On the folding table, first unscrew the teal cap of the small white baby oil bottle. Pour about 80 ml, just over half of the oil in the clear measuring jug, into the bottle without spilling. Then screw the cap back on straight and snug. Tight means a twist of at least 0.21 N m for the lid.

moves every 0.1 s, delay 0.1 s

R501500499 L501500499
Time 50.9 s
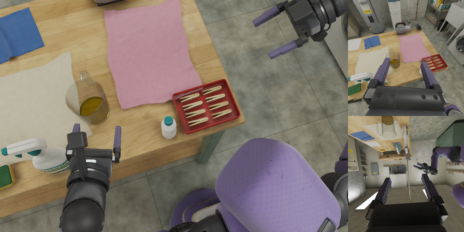C571 R546634336417549473533504406068e613644312 L464644292496539592599514499068e454675225

L503505503501502499500
L505515510501506498500
R501499498 L507527518502511498500
L510536526503516497500
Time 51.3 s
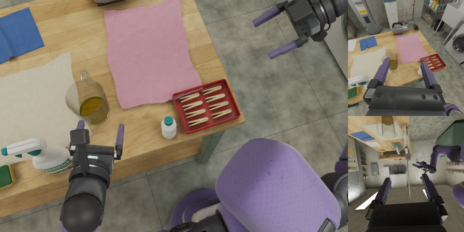C571 R546634336417549473533504406068e613644312 L465649295503538592599512492068e455678226

L512542529503518495500
L513544527503518495500
L514545524503518496500
L514547520503519495500
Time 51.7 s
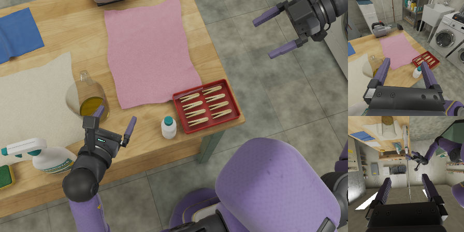C571 R546634336417549473533504406068e613644312 L470668308530533589594506466068e464693229

L515549515503519495500
L516551511503519496500
L517552506503518496500
L517551502503518495500e515511515
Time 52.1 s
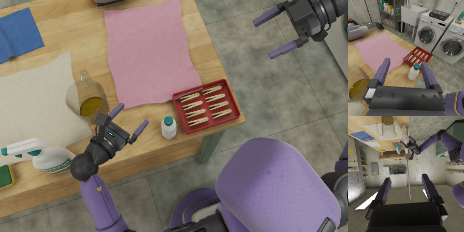C571 R546634336417549473533504406068e613644312 L477691315557525578580502440068e472701232

L517551500503518495500e513508520
L517551499503518496500e508503523
L516548498502517497500e504499526
L514542497502515497500
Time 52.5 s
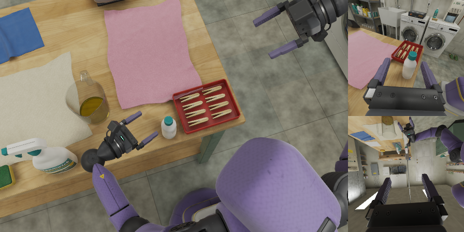C571 R546634336417549473533504406068e613644312 L484714316579516560561500420068e478705239

L511531497501511498500
L507519498500507499500
L503510498500503500500
hold
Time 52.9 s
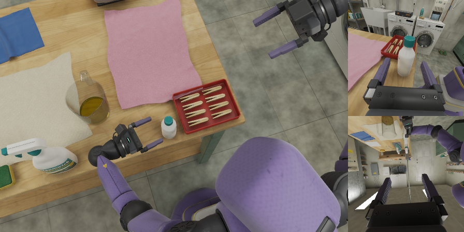C571 R546634336417549473533504406068e613644312 L488726315587511547548500412068e479703249

L501500498500500501500
hold
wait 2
L500498499
L501497498
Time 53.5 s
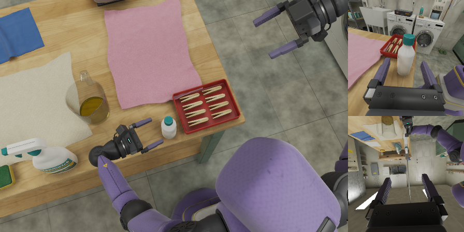C571 R546634336417549473533504406068e613644312 L488727315587512547548500412068e479703250

hold
hold
L501500498
L505503500
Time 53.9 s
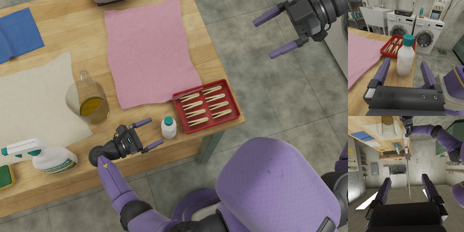C571 R546634336417549473533504406068e613644312 L488727315587512547548500412068e479703249

L510507503
L515509506
L519510508
L520508509500500500500
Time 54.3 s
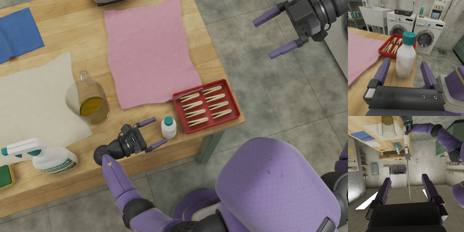C571 R546634336417549473533504406068e613644312 L492730317587512547548500412068e481703251

L519505508
L516503506
L511501504500500500460
L506500501500500500460
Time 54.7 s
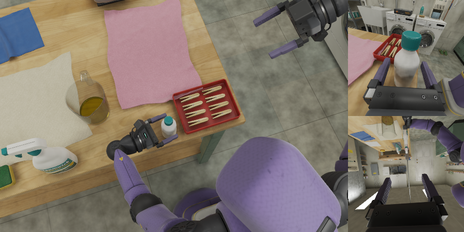C571 R546634336417549473533504406068e613644312 L500733321587512547547500412068e485704254

L502499499500500500460
L500499498500500500460
L500499498500500500490
L500499498500500500490
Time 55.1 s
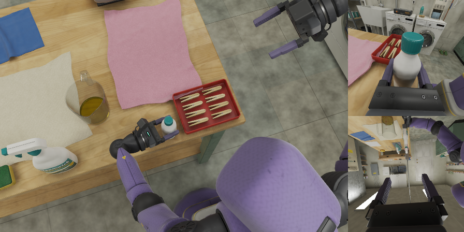C571 R546634336417549473533504406068e613644312 L502733322588512547547500412046e485705254

R499500498499501500478 L500497498500500500490
R496503497495505498500 L500490498
R491505495490510494500 L500481499
R486508494485517491500 L500472499501500501500
R483512493480522489500 L499465499501500502500
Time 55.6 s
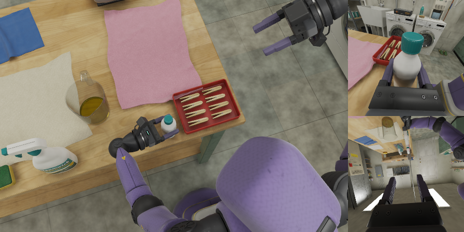C571 R544635335417551476525495403046e613644312 L502729322587512547547500412046e485705252

R482512492478523489500 L497464502503500506500e496498498
R482512492478524490500 L496467505505500510500
R482513493479525491500 L495471507505500511500
R482512493479526492500 L494475507505500511500
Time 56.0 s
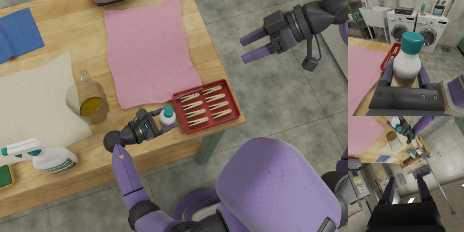C571 R536641332420558487488462408046e614642311 L500714324586519548547508412046e483705249

R482512492479526492500 L494477506506500512500
R482512492479527493500 L495478506506500513500
R483512492480527495500 L494479507505500512500
R483511492481528496500 L494478507505500512500
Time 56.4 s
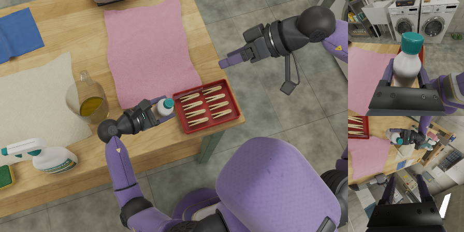C571 R527647330424565498450440438046e611639312 L498704327581532550544524413046e478702252

R483511493481529496500 L495478507505500512500
R483512493481528497500e483484501 L495479506505500512500
R483512492482529498500e482484500 L494478506506500512500
R483511492483530500500 L495479506505500512500
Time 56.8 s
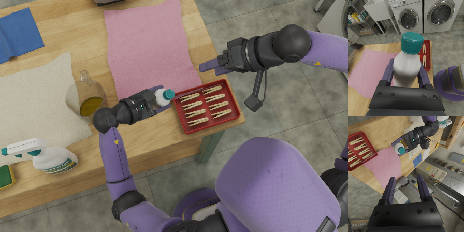C571 R519653327430571510428432484046e606633312 L495695331574543552538538416046e474696256

R483512493484529501500 L496483505504500510500
R483514494485527501500 L497487503503500507500
R481518497488522500500 L499493501
R481521501492515500500
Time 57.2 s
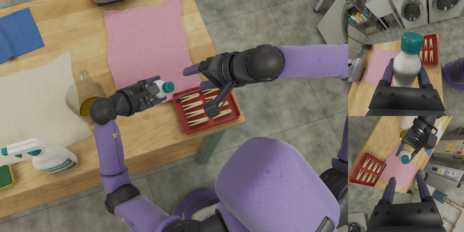C571 R511659325437575521432434533046e597627312 L493688334567550555531548418046e471692260

R485518502496508501500 L501499499501500500500
R491513502 L502499499
R497506501
hold
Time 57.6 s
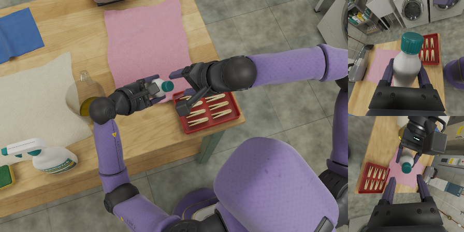C571 R503667326440577524438437547046e588628313 L492687334566550556531549419046e471692260

hold
hold
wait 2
L502500499
R503499498
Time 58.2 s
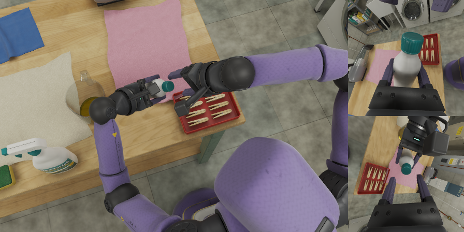C571 R503667326440576524438437547046e588628313 L492687334566550556531549419046e471692260

L503499499
hold
hold
hold
R497504500
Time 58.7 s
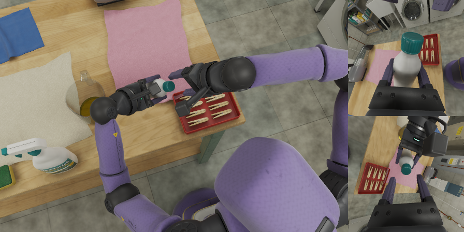C571 R503667326440576524438437547046e588628313 L493687334566550556531549419046e471692260

R492509501
R490513502500500499500
R490514503
R492510502
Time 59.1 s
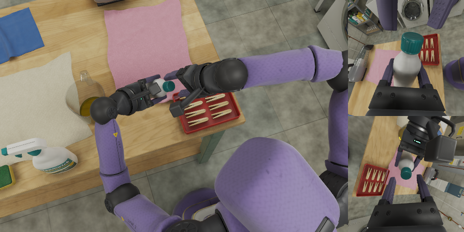C571 R501670327440577524438437547046e584630314 L493687334566550556531549419046e471692260

R496506501
R500503500
hold
hold
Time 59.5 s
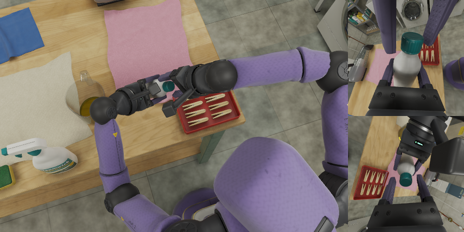C571 R497674328441577524438438547046e581632315 L493687334566550556531549419046e471692260

R501499499500500500460
R501499499500500500460
R502499498500500501460 L501499499
R502500498500500501460
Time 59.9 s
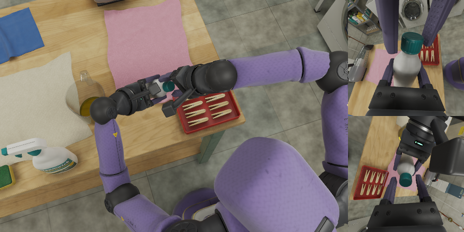C571 R497674328441577524438438547034e581632315 L493687334566550556531549419046e471692260

R502500499500500500473
hold
R501499499502498499500
R502499499513484495500
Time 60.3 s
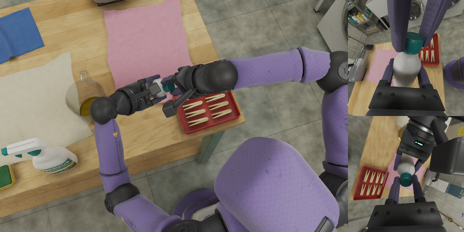C571 R497674328441577524438437547026e581632315 L493687334566550556531549419046e471692260

R502500498524468490500e498500500
R502500498529461488500
R502499499530460488500 L502499498499501501500
R502499499530461488500
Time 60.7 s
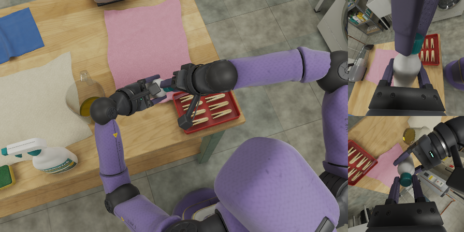C571 R497674328441577524420442489026e581631315 L493687334566550556531549419046e471692259

R502499499530462488500e498498499
R502499499530461488500
R501499498529461488500
R502500499529462488500
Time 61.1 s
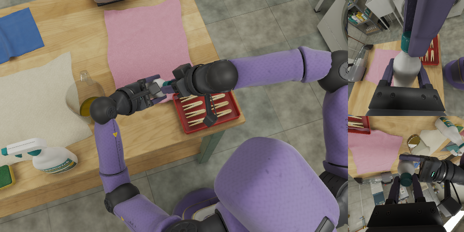C571 R497674328441577524439476424026e581630314 L493687334566550555531549418046e471691260

R502500499530462488500
R502500499529461488500
R502499499529461488500
R502499499530462488500e497498499
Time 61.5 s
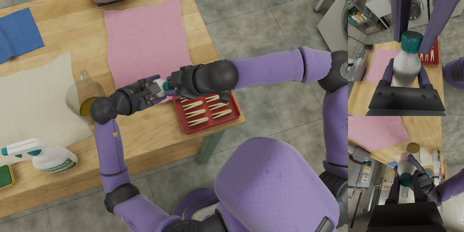C571 R497674328440577524493525403026e582631314 L493687334566550555531549418046e471692260

R501500498530462488500
R501500498529461487500
R502499499529461487500
R502500499530462488500
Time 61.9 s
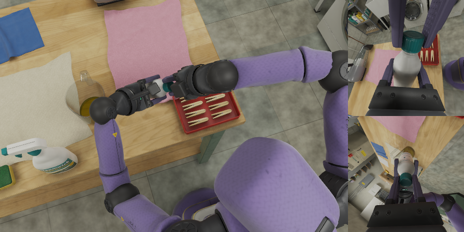C571 R497674328440577524552559438026e581630314 L493687334567550555531549418046e471692260

R502500499530462488500
R502500499529462487500
R502500499530462487500 L501499499
R502500498530461487500
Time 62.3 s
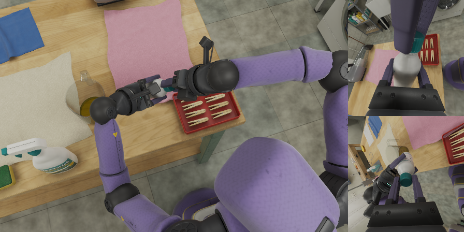C571 R497674328440577524580560508026e582631314 L493687334567550555531549418046e471692260

R502500498530462487500e497499499
R502499499530462487500
R502499499530462487500
R502500499530462487500
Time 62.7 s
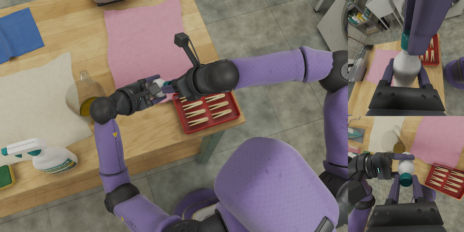C571 R497674328440577524562526574026e582630314 L493687334567550555531549419046e471692260

R502499499528465488500
R504497498517478493500
R506495497
R508492496501499500500
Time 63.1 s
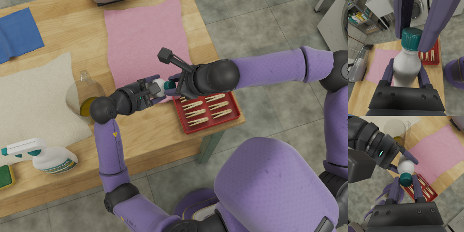C571 R498673328441577524527491596026e582630314 L493687334566550555531549418046e471692260

R508490495
R507491496
R506494497
R504496498
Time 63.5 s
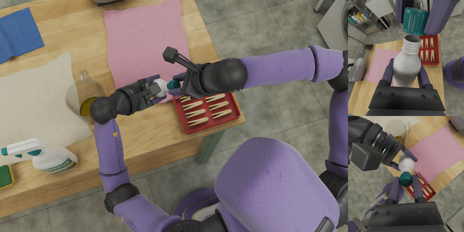C571 R501669326441577524527491596026e585628313 L493687334566550555531549418046e471692260

hold
hold
hold
R510492498 L504505496499500496500
R520485497e517494497 L506512494497500492500
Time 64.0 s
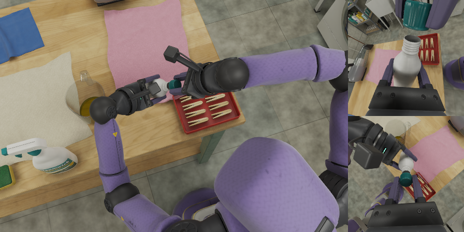C571 R501669326441577524527491596026e586628313 L493687334566550555531549418046e471692260

R534486501e530497496 L508518491495500489500e511512495
R544491508e539505496 L509523489494500486500
R540496510e534509496 L510525490494500485500
R528499507 L509525490494500485500
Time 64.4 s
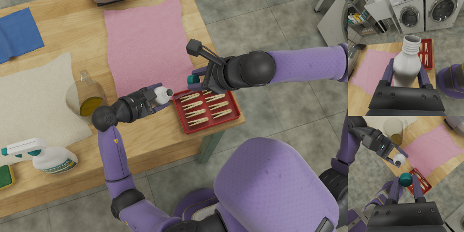C571 R514663328440576524527491596026e599627311 L495695331574542552538537416046e475697256

R514500503 L508525489494500485500
R505500500 L507525489494500485500
L507526488493500485500
L508529489493500485500
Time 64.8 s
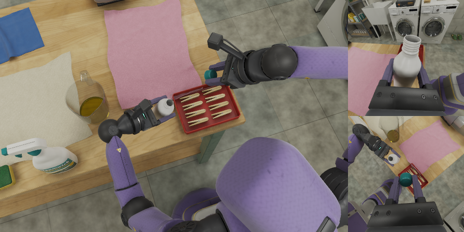C571 R522663330441577524527491596026e606629310 L499707327583527549545519413046e480703251

L508534490495500486500
L506538491496500488500
R500500499 L504538495497500494500
L502534498498500499500
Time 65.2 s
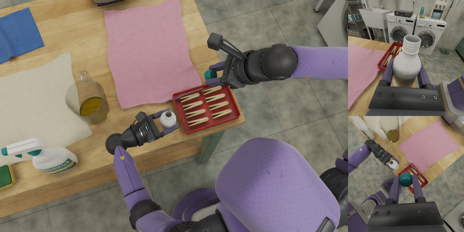C571 R522663330441577524527491596026e606629310 L502722322587512547547502412046e485706250

L501522499
L501510498500500501523
hold
hold
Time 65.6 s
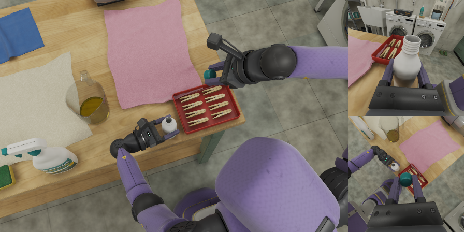C571 R522664330441577524527491596026e606629310 L502733322587511547547500412046e485705254

hold
L501499499
hold
hold
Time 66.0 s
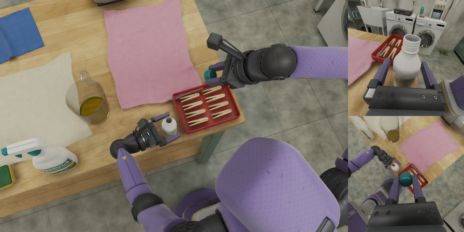C571 R522663330441577524527491596026e606629310 L502733322587512547547500412068e485705254

hold
hold
hold
L500498498
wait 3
L494492496499497501500
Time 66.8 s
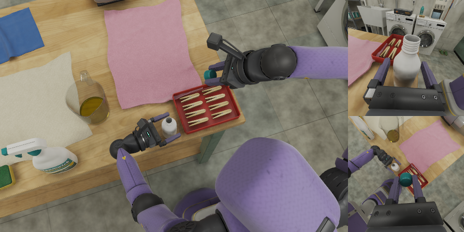C571 R522663330441577524527491596026e606629310 L502733322587512547547500412068e485705254

L485483492497494502500
R500499498 L477474487496492502500
L471468485496489502500e491501473
L469468488495487503500
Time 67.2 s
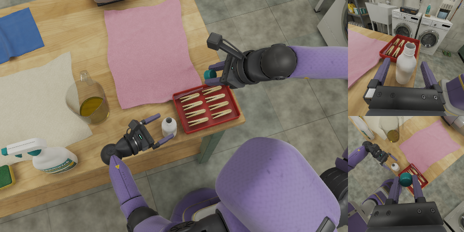C571 R522663330441577524527491596026e606629310 L494725318582517555556497417068e483706245

L470472494495486504500
L473479501494485504500
L475485506494485504466
L478489509494485504500
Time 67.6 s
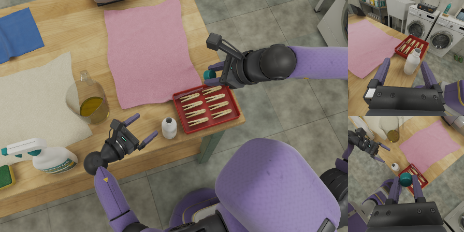C571 R522663330441577524527491596026e606629310 L480714317566528569573495432068e478705236

L479492512494484505500
L480494513494484505500
L481494513494484504500
L480494513494484505500
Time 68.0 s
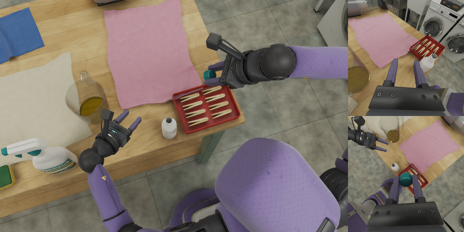C571 R522663330441577524527491596026e606629310 L471711323546539580587494452034e475703235

L480495512494484505500e496497511
L481495512494484505500
L481494512494484505500
L480494512494484505500
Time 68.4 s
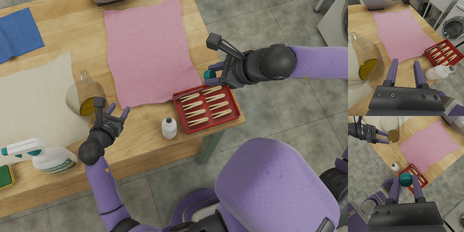C571 R522663330441577524527491596026e606629310 L461709329523549584597497475034e473701239

L480495512494484505500
L480495511493484505500
L481494510493485504500
L485495508495488504500
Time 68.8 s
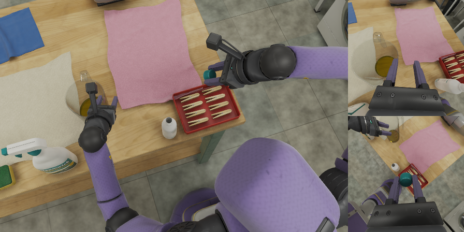C571 R522663330441577524527491596026e606629310 L452707334500559581600503498034e471698245

L490496506497491503500
L496498502498495502500
hold
hold
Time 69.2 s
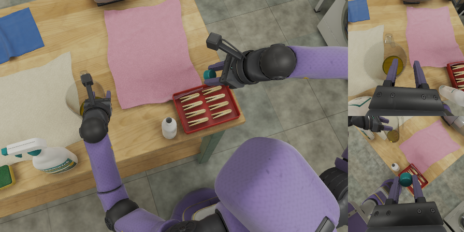C571 R522663330441577524527491596026e606629310 L448706337489562578599506509034e471697250

L501499499
L501500500
L501505502
L500510505
L499516508
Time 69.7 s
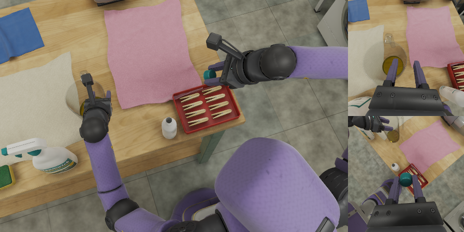C571 R522663330441577524527491596026e606629310 L447707337489562578599507509034e471697250

L499520510501501500500
L500519508
L500515506500500500500
L501510504
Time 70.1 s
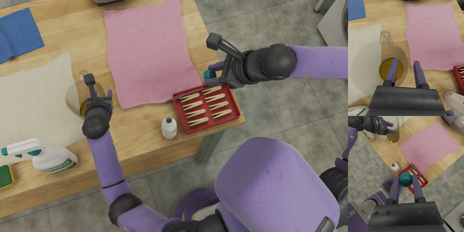C571 R522663330441577524527491596026e606629310 L446716342490562578599506508034e473697253

L501506502
hold
hold
L502499499500500500466
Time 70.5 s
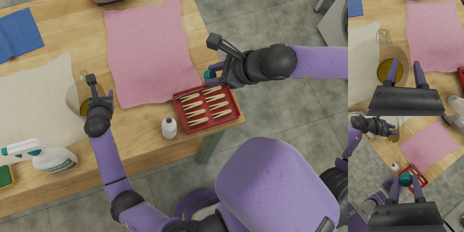C571 R522663330441577524527491596026e606629310 L446719343489562578599506509034e474697255

hold
hold
hold
hold
hold
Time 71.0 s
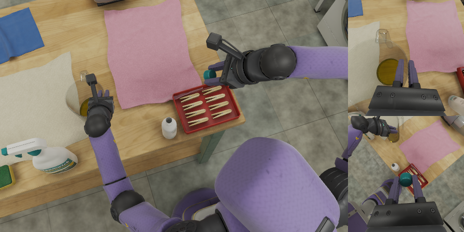C571 R522663330441577524527491596026e606629310 L446719344489562578599506508008e474697255

L501498498
L501494498
L501488499
L501481499
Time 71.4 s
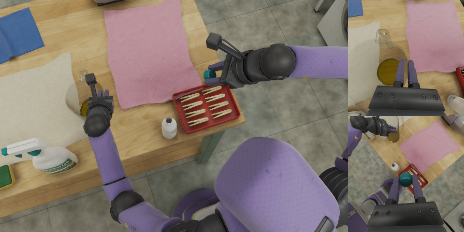C571 R522663330441577524527491596026e606629310 L446718343490562578599506509008e473697255

L501478499
L501481498
L502486499
L502491499
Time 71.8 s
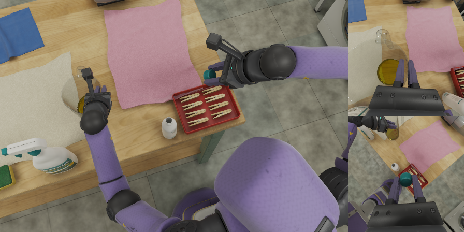C571 R522663330441577524527491596026e606629310 L446711343490562578599506509008e472695255

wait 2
L501499499500500501500
hold
L503498498
L512497499501502501500e507504503
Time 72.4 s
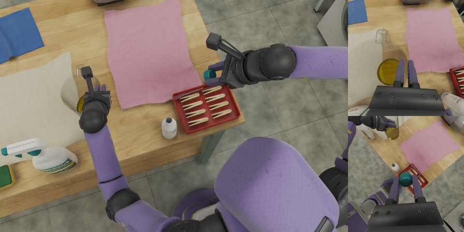C571 R522663330441577524527491596026e606629310 L446709344490562578599506508008e471695256

L524496500503504501500e510507501
L537494502505506501500
L547494502505507502500
L550494502505508502500
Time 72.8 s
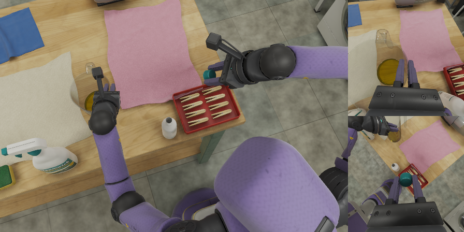C571 R522663330441577524527491596026e606629310 L453708344492559580600506505008e475698254

L551494502506509501500
L550494502506509501500
L550494502507509501500
L550493500509509500500
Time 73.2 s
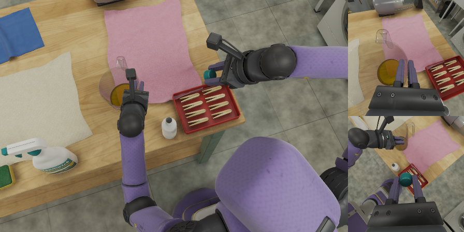C571 R522663330441577524527491596026e606629310 L478706345503551586599509492008e481703253

L548492496511510499500
L542491494513510498500
L536492492514509497500
L530492491514509497500
